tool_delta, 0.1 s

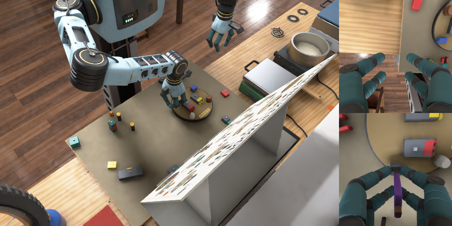R 32 868 672, 0 100 0, 70 0 -71, 11, tips 19 -13 130, 19 14 131, -19 5 127, -19 -5 127. L 221 751 892, 0 100 0, -71 0 -70, 34, tips 18 25 131, 19 -25 131, -19 -25 131, -19 25 131. Base. Camera 1796, 2 81 58, 100 -2 0

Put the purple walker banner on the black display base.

R501498506497499499489t499524487i502462474m500473481r500527481 L500500500500500500501t500500500i500500500m500500500r500500500 B500500500
